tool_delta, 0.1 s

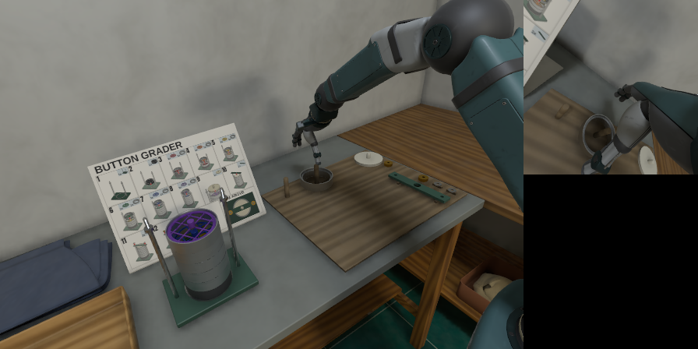R 93 435 822, 0 100 -1, -35 1 94, 96, tips 15 -25 116, 22 119 116, 4 120 117. Base. Camera 586, -6 51 86, 99 11 0

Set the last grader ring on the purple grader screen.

R465520537499499505500t500500500i500500499m500500500 B500500500
